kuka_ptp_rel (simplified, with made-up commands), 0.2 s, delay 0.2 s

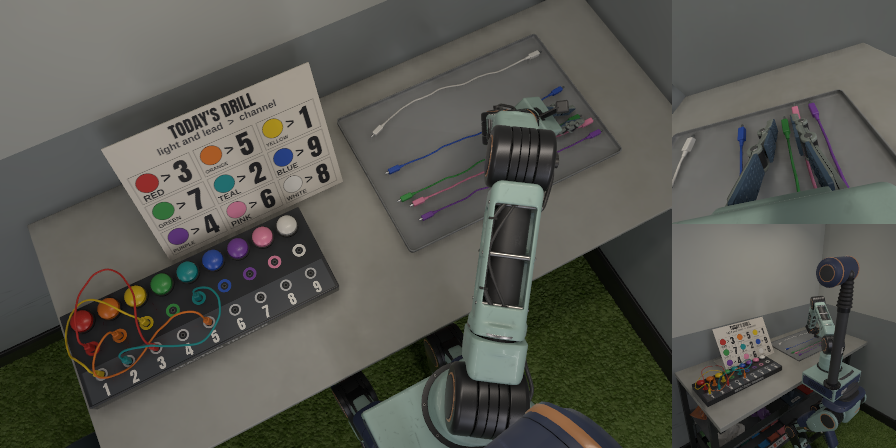R joints 34 60 -6 87 -101 41 -36, 461 -579 29, 0 -86 -50, -100 1 -1, 26. Torso joints 282. Base. Camera 88 214 1178, 31 -15 -94, -45 -89 -1

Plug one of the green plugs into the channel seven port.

PTP_REL {A1 -0.06, A2 0.04, A3 0.00, A4 -0.09, A5 0.10, A6 0.11, A7 -0.07}
GRIP(0.0)
